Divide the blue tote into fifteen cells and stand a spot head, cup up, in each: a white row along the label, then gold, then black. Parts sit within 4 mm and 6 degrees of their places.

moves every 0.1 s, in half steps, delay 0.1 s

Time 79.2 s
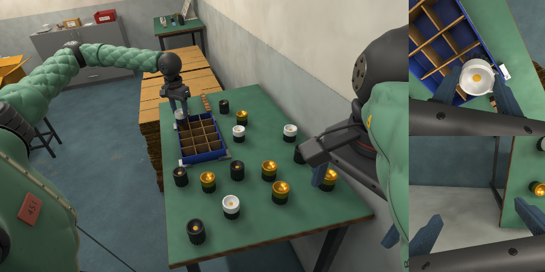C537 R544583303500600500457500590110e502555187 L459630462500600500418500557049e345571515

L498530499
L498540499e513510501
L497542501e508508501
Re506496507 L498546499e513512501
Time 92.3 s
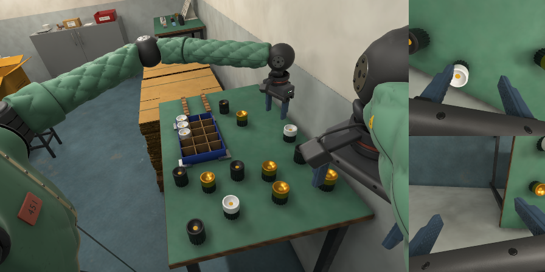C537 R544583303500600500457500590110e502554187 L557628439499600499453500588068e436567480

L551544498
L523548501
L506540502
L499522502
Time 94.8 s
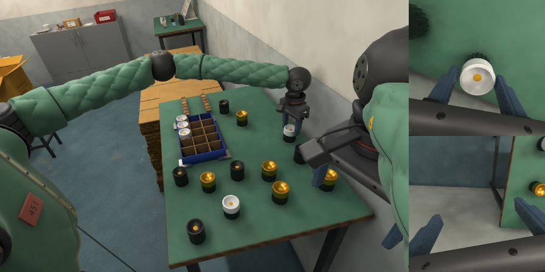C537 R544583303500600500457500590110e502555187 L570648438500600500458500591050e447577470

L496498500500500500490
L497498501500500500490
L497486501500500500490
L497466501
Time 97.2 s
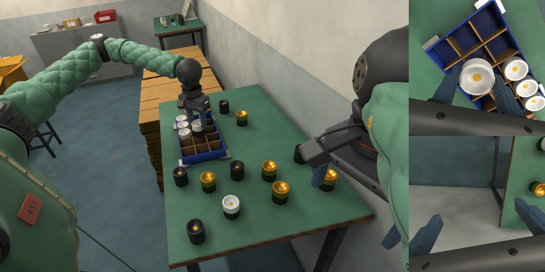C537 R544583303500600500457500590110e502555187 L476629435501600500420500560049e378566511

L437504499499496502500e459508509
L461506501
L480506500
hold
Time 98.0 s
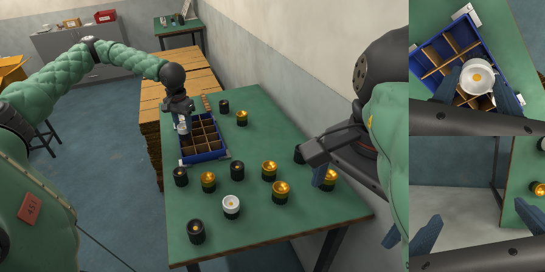C537 R544583303500600500457500590110e502555187 L465630435500600500418500557049e366567514

L497542501
L497542501
L498544499
L498546499
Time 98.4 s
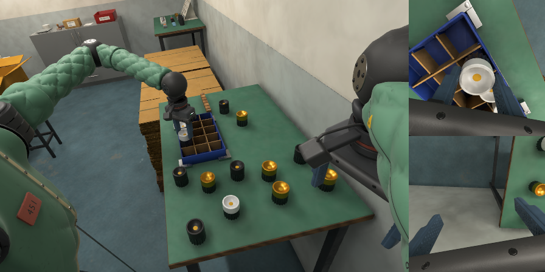C537 R544583303500600500457500590110e502555187 L464640435500600500418500557049e367571514

L498538499e508516501
L497524501e506510501
L497510501e506502501
hold
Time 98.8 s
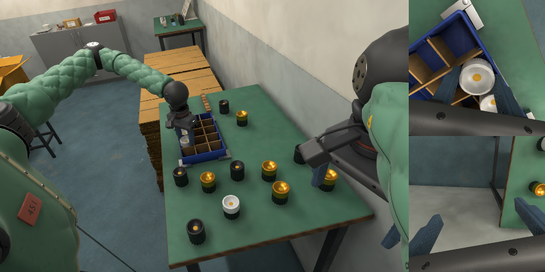C537 R544583303500600500457500590110e502555187 L464647435500600500418500557049e367574514

hold
L496500498
L498498499500500500519
hold
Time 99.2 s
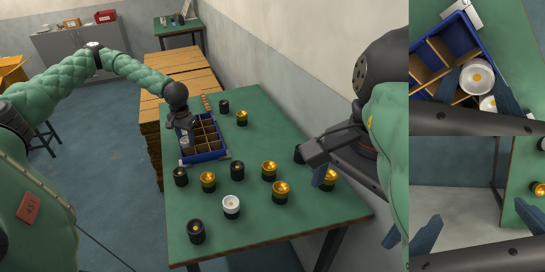C537 R544583303500600500457500590110e502554187 L464647435500600500418500557049e367574514

hold
hold
L497496501
L497478501
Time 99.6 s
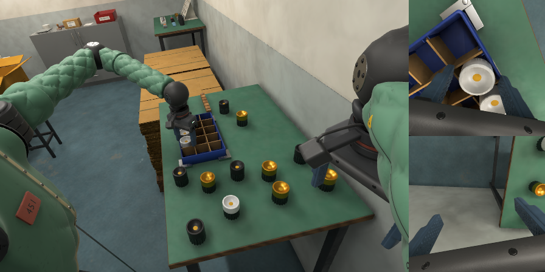C537 R544583303500600500457500590110e502554187 L464647435500600500418500557068e368574514

L499456497
L504430486
L512418472
L526436444e567468485
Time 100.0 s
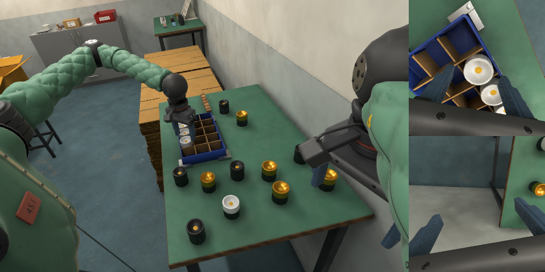C537 R544583303500600500457500590110e502554187 L465637433500600500418500557068e368571514

L537468418e600476475
L543488403500500500500e616486467
L544494401
L544498401
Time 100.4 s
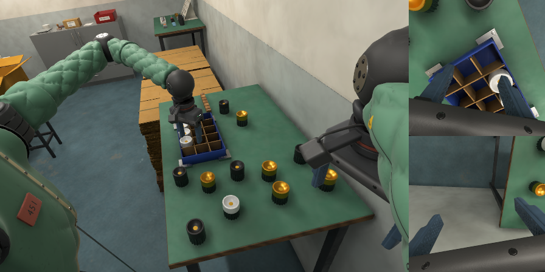C537 R544583303500600500457500590110e502555187 L473631416500600500418500557068e385565509

L543498403
L543498405e610494447
L542498402
L544498401
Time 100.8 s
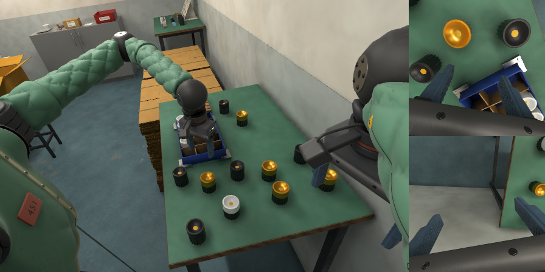C537 R544583303500600500457500590110e502555187 L483631396500600500418500557068e408564500

L543498403
L543498403e598502429
L541498402e592498426
L543498403
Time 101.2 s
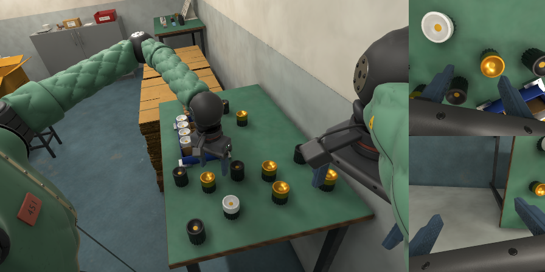C537 R544583303500600500457500590110e502554187 L494631373500600500418500557068e433562482

L541502409
L530516430
L519532451
L509534478
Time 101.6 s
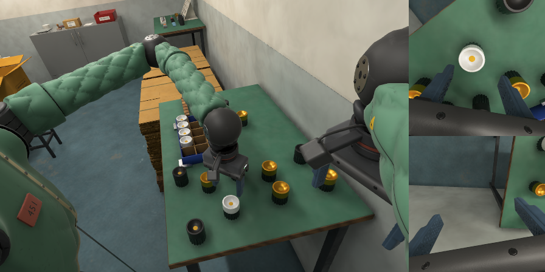C537 R544583303500600500457500590110e502554187 L501634358500600500418500557068e445564471

L501526492
L497512501
L497502501
hold
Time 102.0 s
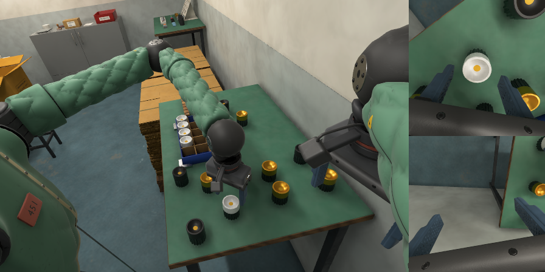C537 R544583303500600500457500590110e502554187 L502639356500600500418500557068e447568469

hold
L497510501
L498524504
L498534504e507522494
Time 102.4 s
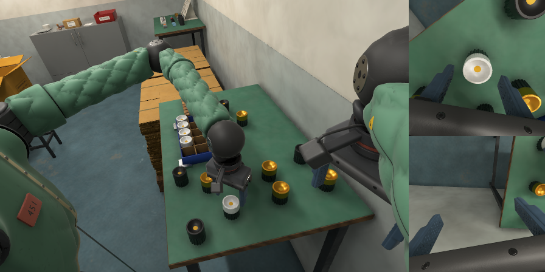C537 R544583303500600500457500590110e502554187 L502641356500600500418500557068e447568469

L497536503e508520492
L496528500
L496518500
L498504499
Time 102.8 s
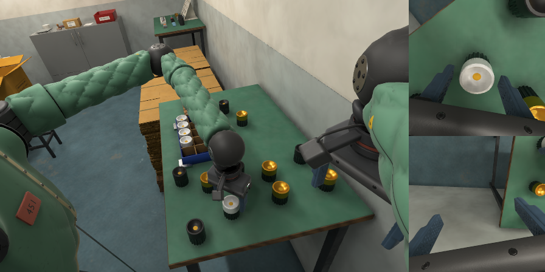C537 R544583303500600500457500590110e502554187 L502648356500600500418500557068e448571469

hold
L497498501
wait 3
L497496501500500500460
L497496501500500500460
L497498501500500500460
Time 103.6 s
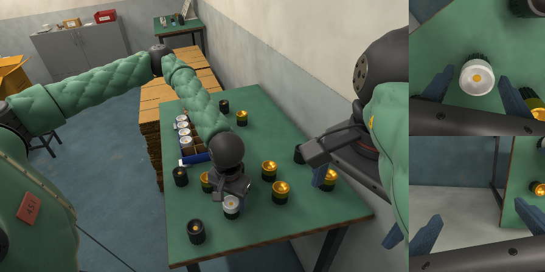C537 R544583303500600500457500590110e502554187 L502648356500600500418500557068e448572469

L497498501500500500460
L498498499500500500490
L498498499500500500490
L497486501500500500490
L497466503
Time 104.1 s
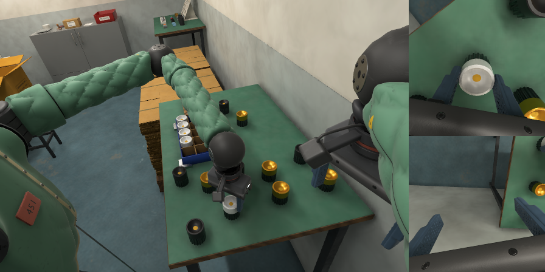C537 R544583303500600500457500590110e502554187 L502648356500600500418500557049e448572468

L492440514
L480420533
L468420556e455462544
L456440577e438470558
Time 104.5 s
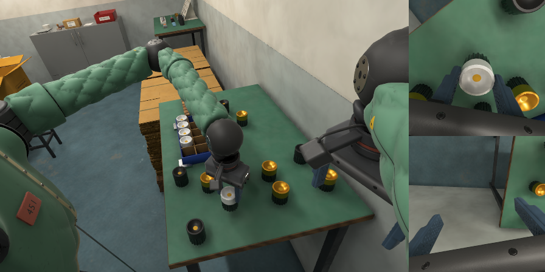C537 R544583303500600500457500590110e502553187 L499636361500600500418500557049e442564475

L449462589e426486566
L445480598500500500500e416500571
L445488598e409504570
L445494598e407504565
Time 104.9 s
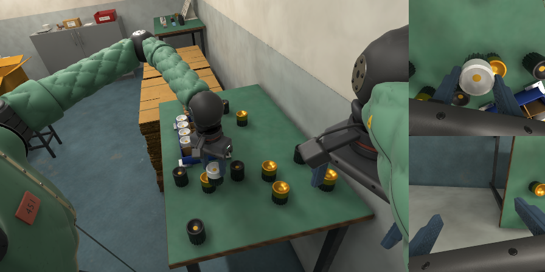C537 R544583303500600500457500590110e502553187 L491629377500600500418501557049e428562486

L444498596
L445496598
L445498598
L446498597e395510549
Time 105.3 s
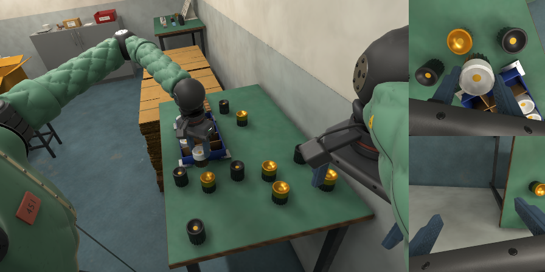C537 R544583303500600500457500590110e502554187 L479629397500600500418501557049e406563500

L450498587e403508539
L457498575e415508531
L468502556
L481506535
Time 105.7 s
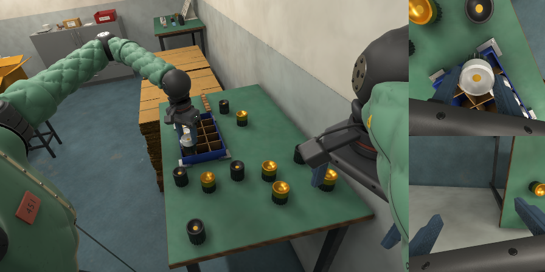C537 R544583303500600500457500590110e502554187 L469629416500600499418501557049e385564509

L490506518
L494502508
hold
hold
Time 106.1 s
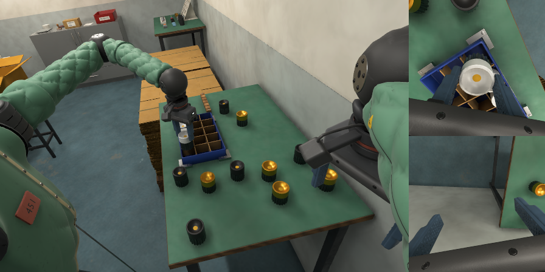C537 R544583303500600500457500590110e502554187 L467630421500600500418500557049e379566511

hold
L498514499
L498530499
L497540501
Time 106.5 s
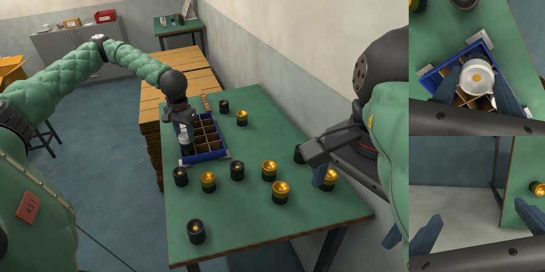C537 R544583303500600500457500590110e502554187 L467633421500600500418500557049e379566511

L497542501
L497546501e512522497
L497548501e509520499
L497536501
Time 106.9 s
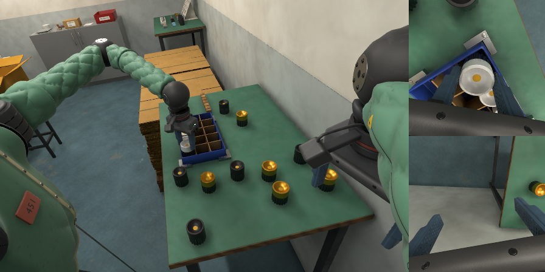C537 R544583303500600500457500590110e502554187 L467642421500600500418500557049e380571511

L498526499
L498510499
L497502501
hold
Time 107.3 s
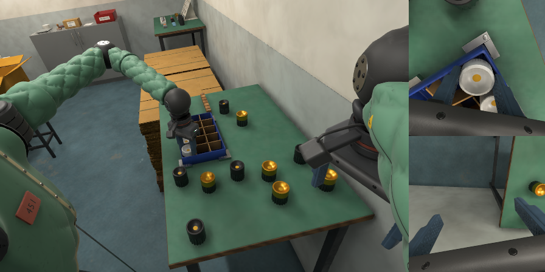C537 R544583303500600500457500590110e502554187 L467647421500600500418500557049e381573511

hold
L497500501500500500519
hold
hold
L497498501
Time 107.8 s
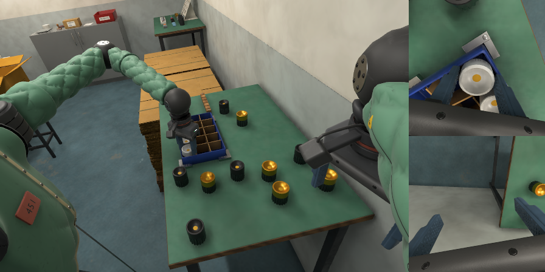C537 R544583303500600500457500590110e502554187 L467647421500600500418500557063e380573511

L497486501
L497466501
L501442494
L507420479e523462492
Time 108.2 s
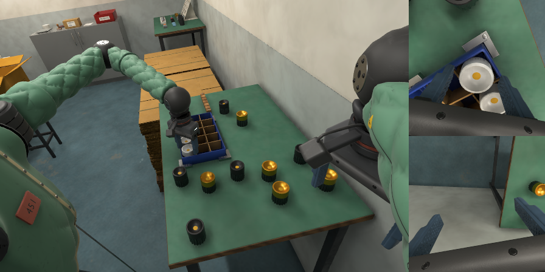C537 R544583303500600500457500590110e502554187 L467645421500600500418500557068e380572511

L519426456
L532454429
L543482410
L546496402e619494450
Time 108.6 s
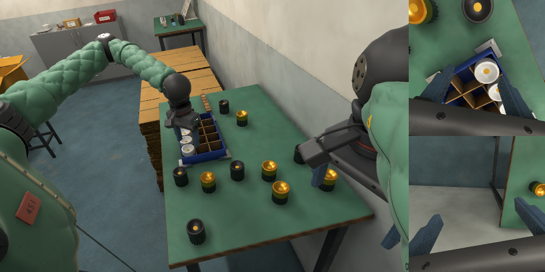C537 R544583303500600500457500590110e502554187 L471632412500600500418500557068e390565508

L543500403e614496446
L541500404e609502442
L535510417e591512450
L527526437e570516458
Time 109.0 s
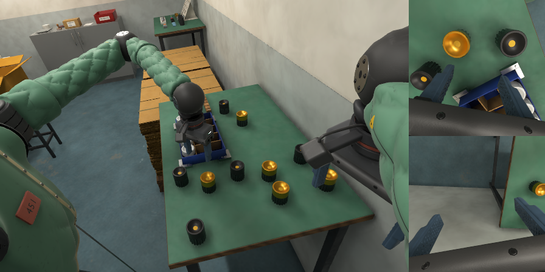C537 R544583303500600500457500590110e502554187 L481632392500600500418499557068e413564497

L515534465
L504530484
L500518496
hold
